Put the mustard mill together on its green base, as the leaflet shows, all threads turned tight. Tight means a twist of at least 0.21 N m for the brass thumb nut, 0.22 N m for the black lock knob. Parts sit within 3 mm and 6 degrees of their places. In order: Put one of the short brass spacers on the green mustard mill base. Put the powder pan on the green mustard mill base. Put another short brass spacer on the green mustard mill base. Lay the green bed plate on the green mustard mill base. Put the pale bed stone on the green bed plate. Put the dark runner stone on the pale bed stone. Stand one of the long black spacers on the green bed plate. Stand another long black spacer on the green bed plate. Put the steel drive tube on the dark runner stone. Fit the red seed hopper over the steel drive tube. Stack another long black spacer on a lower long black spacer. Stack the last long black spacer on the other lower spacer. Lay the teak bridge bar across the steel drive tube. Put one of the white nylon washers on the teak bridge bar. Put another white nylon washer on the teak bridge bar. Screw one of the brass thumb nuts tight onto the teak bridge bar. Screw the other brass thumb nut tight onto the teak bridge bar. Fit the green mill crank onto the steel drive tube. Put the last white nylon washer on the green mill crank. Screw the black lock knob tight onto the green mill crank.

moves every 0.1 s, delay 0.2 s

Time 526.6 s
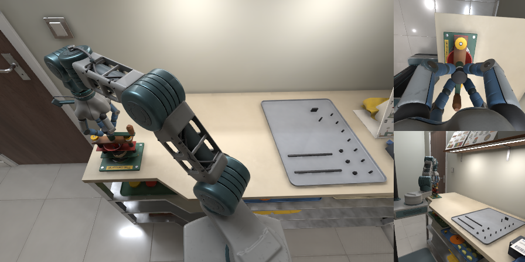C551 R417630359500600500571500570029t500476657i524500657m500524657r476500656e479562321 E497552

R501499500500556500500
R501499500500553500500
R501499500500534500500
hold
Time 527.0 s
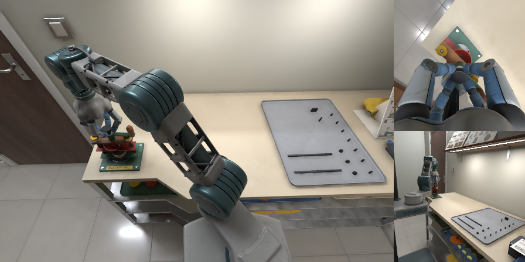C551 R417630359500600500600500495029t500476657i524500657m500524657r476500656e478561320 E497552

hold
hold
Rt500508497i487500494m500486494r512500495
Rt500503499i496500498m500495498r504500498
Rt500499500i501500500m500501500r499500500
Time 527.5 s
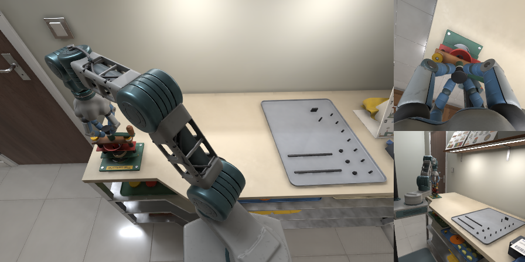C551 R417630359500600500595500467029t500476657i524500657m500524657r476500656e478561319 E497552

R500500500t500497500i503500500m500503500r497500500
Rt500497500i503500500m500504500r497500500
R500500500500501500500
Ri502500500m500503500
